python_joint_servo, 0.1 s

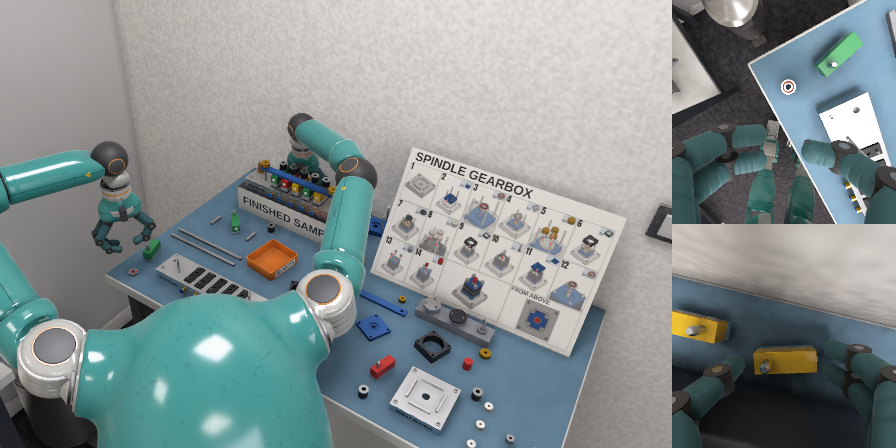R joints 125 62 -108 52 108 -73 138, 700 -380 40, 18 -12 -98, -56 -83 0, 69, tips 0 -44 146, 12 42 147, -12 42 146. L joints 136 63 -88 105 -67 87 -10, 478 110 114, 0 0 -100, 18 -98 0, 26, tips 0 22 129, 12 -21 131, -12 -21 131. Torso joints 376. Base. Camera -625 52 1014, 73 -30 -62, -33 -94 7
right.servo_j([2.190, 1.077, -1.879, 0.906, 1.888, -1.281, 2.407])
right.gripper.move(0.069)
right.move_thumb(0.000, -0.044, 0.146)
right.move_index(0.012, 0.042, 0.147)
right.move_middle(-0.012, 0.042, 0.146)
left.servo_j([2.366, 1.092, -1.534, 1.825, -1.172, 1.522, -0.182])
left.gripper.move(0.026)
left.move_thumb(0.000, 0.022, 0.129)
left.move_index(0.012, -0.021, 0.131)
left.move_middle(-0.012, -0.021, 0.131)
torso.move(0.376)
base.move(0.000, 0.000, 0.000)

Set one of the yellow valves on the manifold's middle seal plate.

right.servo_j([2.181, 1.077, -1.878, 0.910, 1.886, -1.272, 2.411])
right.gripper.move(0.070)
right.move_index(0.012, 0.043, 0.147)
right.move_middle(-0.012, 0.043, 0.146)
left.move_index(0.012, -0.022, 0.131)
